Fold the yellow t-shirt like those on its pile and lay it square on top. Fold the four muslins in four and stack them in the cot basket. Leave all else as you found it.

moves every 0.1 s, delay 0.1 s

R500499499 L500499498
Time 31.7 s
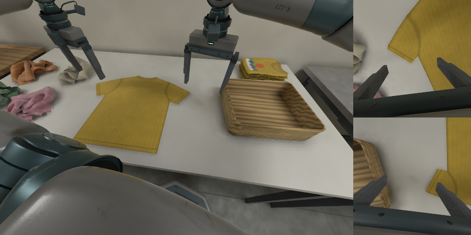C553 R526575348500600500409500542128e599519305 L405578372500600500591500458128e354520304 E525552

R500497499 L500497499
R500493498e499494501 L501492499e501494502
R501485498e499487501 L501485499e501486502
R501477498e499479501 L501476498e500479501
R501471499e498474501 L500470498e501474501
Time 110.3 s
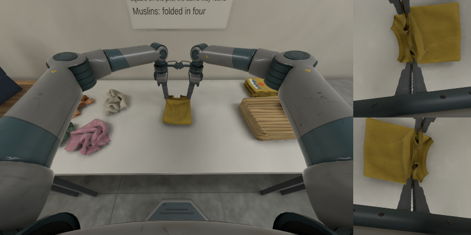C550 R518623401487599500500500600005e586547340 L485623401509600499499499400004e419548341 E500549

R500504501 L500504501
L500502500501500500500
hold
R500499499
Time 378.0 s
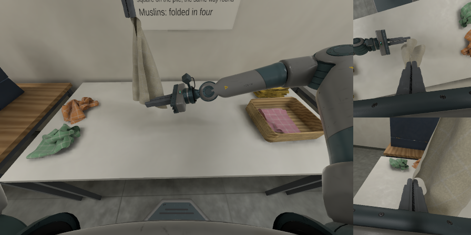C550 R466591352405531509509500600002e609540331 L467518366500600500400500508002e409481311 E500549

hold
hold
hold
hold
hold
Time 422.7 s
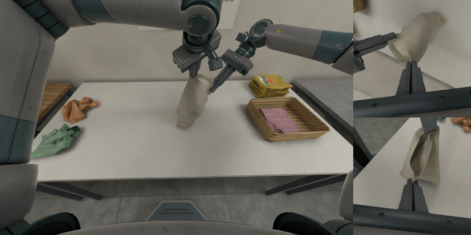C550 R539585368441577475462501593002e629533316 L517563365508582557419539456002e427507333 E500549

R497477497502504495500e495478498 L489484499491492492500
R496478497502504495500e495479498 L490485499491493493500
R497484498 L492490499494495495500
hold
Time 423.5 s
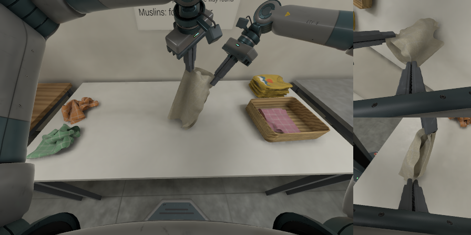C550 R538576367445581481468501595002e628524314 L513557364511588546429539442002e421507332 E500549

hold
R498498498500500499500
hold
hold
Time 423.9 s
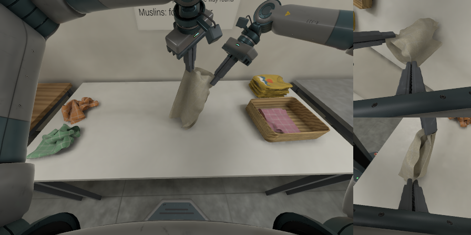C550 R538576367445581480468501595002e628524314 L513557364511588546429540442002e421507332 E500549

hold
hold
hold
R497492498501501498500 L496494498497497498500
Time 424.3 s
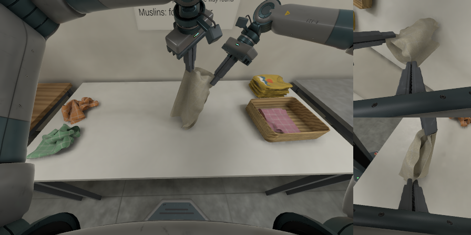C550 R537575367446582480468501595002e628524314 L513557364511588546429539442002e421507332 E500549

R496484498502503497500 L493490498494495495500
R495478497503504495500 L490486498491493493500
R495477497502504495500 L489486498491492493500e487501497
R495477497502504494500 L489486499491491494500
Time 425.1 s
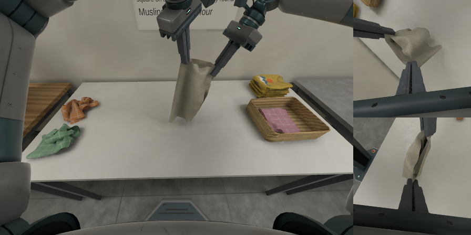C550 R536563366453587487476501597002e625514313 L508549364515594532444535425002e416507331 E500549

R495480496500504495500e488481500 L492487498492490498500
R495480496499504495500 L492488498492490499500
R495479497499504495500 L492488498491490499500
R495476496499504493500 L490486497489488498500
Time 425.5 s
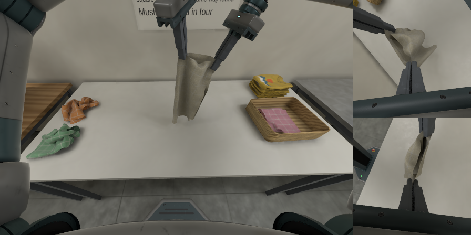C550 R534557365458590489480503598002e622508312 L506545364514596524454528416002e416505330 E500549

R494472496499505492500 L489484497487486498500
R492471495499505492500 L488483497487485498500
R492471495498506492500 L489483497487485498500
R492473495498505492500 L490484497488486499500
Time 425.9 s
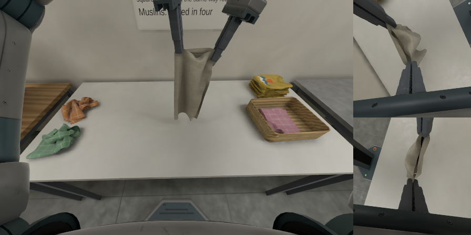C550 R532548364465593489486506599002e616500312 L502540363514598512469516406002e417504330 E500549

R493475496499505493500e477478500 L491486497489487499500
R493478496499504494500 L492488497490489499500
R494480496499504495500 L492489497491489499500e502497499
R495482496499504495500 L493490497492491499500e501495497
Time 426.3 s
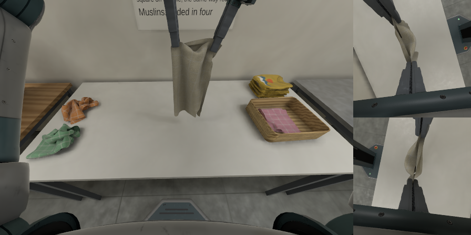C550 R530540363472595490492509599002e609493311 L499536363515599501484503401002e418502329 E500549

R495484497500503495500 L493491498492491499500e501493496
R496486497500503496500 L494493498493493499500e501493496
R496488497500502497500 L495493498494493499500e501493496
R497490497499502497500 L496495498496495500500e501495497
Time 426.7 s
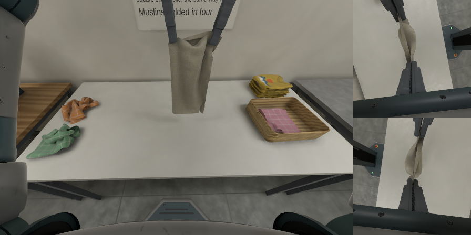C550 R529534363477597490497510599002e604488311 L497533362516598493494494400002e419500328 E500549

R498492497 L497496498497496500500
R499494498 L497497498498497500500
R499496498500501499500
L499498498499499500500
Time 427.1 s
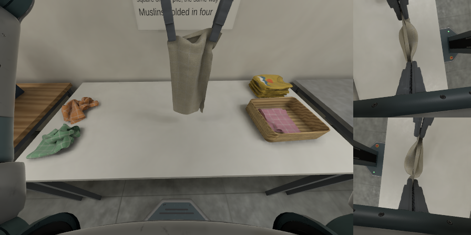C550 R528532362479597489499511599002e601486311 L497532362517598490498490400002e418498327 E500549

L499499498
hold
hold
hold
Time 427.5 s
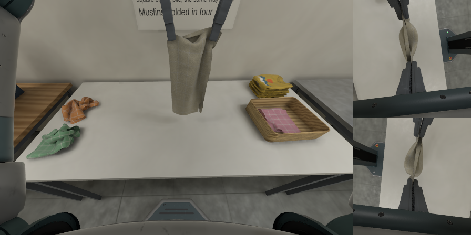C550 R528532362480597490499510599002e601486310 L496532362517598490499490401002e418498327 E500549

hold
hold
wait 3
R501500499500500499500 L499499499500500499500
R502502499500500497500 L499498499
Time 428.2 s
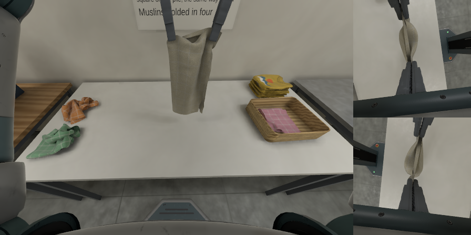C550 R528532362480597490499511599002e601486310 L496532362517598490499490401002e418498327 E500549

R503504499500500494500 L499497499500499498500
R504505499500499492500 L499496499500499497500
R504506498500499491500 L499496499500499496500
R504506499501499492500 L499496498500500496500
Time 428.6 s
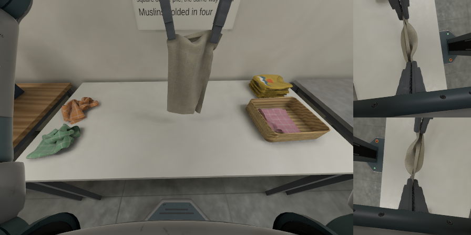C550 R529534362486598489499511599002e599485311 L496531362520597490499490401002e417499327 E500549

R504505498500500493500 L499497498500500497500
R504504499500500495500 L500497498500500498500
R503502499500500497500 L500498499
hold
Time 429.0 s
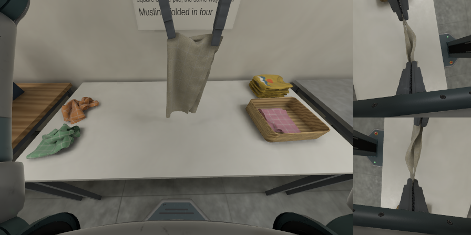C550 R531536362494599489500511599002e596484311 L497530362524597490499490401002e415499327 E500549

hold
R500499498
hold
hold
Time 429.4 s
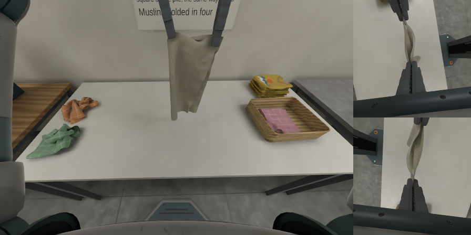C550 R531536362494599489500511599002e596484312 L497530362524597490499490401002e415500327 E500549

hold
hold
hold
hold
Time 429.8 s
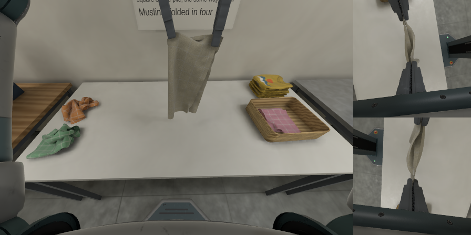C550 R531536362494599489500511599002e596484312 L497530362524597490499490401002e415500327 E500549

hold
hold
hold
hold
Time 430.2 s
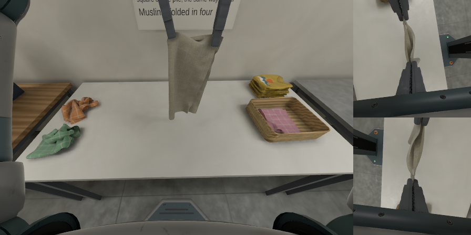C550 R531536362494599489500511599002e596484312 L497530362524597490499490401002e415500327 E500549

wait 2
R500497499500500499500
R499494499 L499500498
R499491498 L500501498
R498490498500500499500
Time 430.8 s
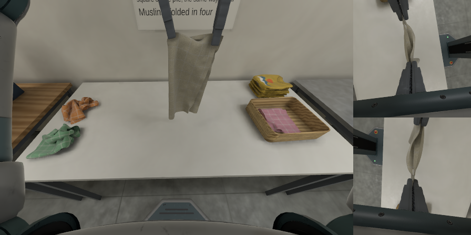C550 R531535362495599489500511599002e595484312 L497530362524597490499490401002e415500327 E500549

R498489498 L500501499
R498489499 L500501499
R499490499500500499500
R500492499 L500501499
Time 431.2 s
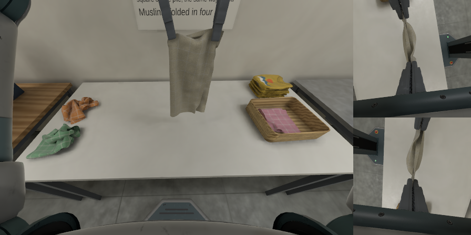C550 R530532362496599489500511599002e593482311 L497531362524597490499490401002e415500327 E500549

R500494499
hold
hold
R500499498
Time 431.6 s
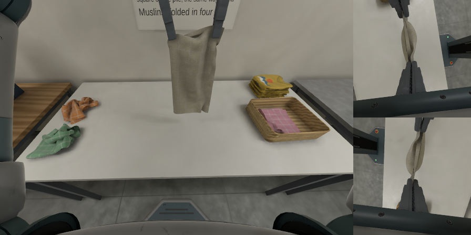C550 R530530362496599489500511599002e592482311 L497531362524597490499490401002e415500327 E500549

hold
hold
hold
hold
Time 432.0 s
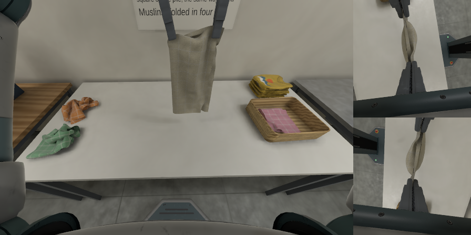C550 R530530362497599489500511599002e592482311 L497531362524597490499490401002e415500327 E500549

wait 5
B500499500
B500494500
B500486500
B500477500
B500470500
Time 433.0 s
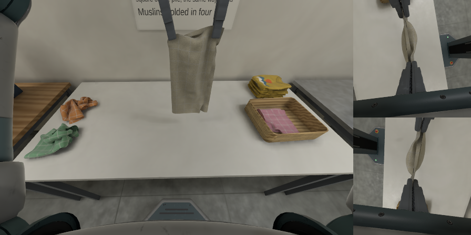C550 R530530362497599489500511599002e592482311 L497531362524596490499490401002e415500327 E500549

B500463500
B500456499
B500449499
B500444500
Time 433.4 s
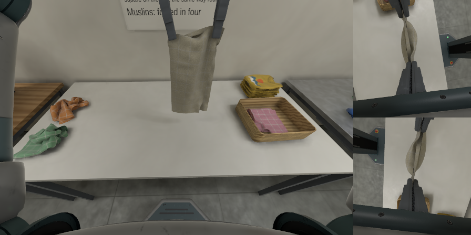C550 R530530362497599489500511599002e590482311 L497531362524597490499490401002e413500327 E500549

B500439500
B500434499
B501430499
B501428500
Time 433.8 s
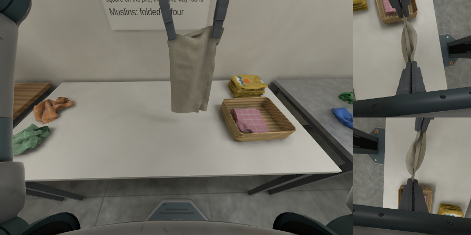C550 R530530362497599489500511599002e589482311 L497531362524597490499490401002e412500327 E500549

L501500499500500500500 B500426500
B500425499
L499499497 B500425499
B500426499
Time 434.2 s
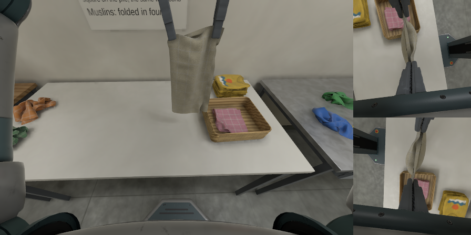C550 R530530362497599489500511599002e588482311 L497531362524596490498490401002e411500327 E500549

B500428500
B500430500
B500433499
B500437499
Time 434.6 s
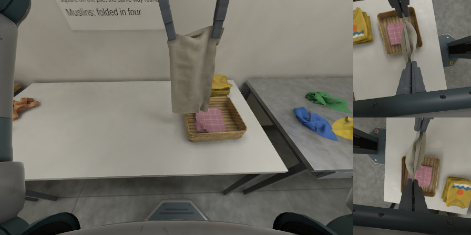C550 R530530362496599489500511599002e588482311 L497531362524596490498490401002e411500327 E500549

B501443500
B500449500
B500455499
B500461499
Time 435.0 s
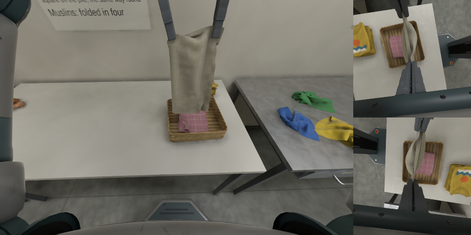C550 R530530362496599489500511599002e589482311 L497532362524597490499490401002e412500327 E500549

B500468500
B500476500
B500484500
B500492500
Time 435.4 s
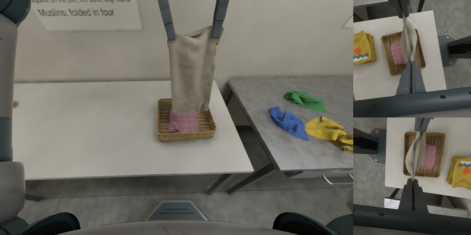C550 R530530362496599489500511599002e590482311 L497531362524597490499490401002e413500327 E500549

hold
hold
hold
hold
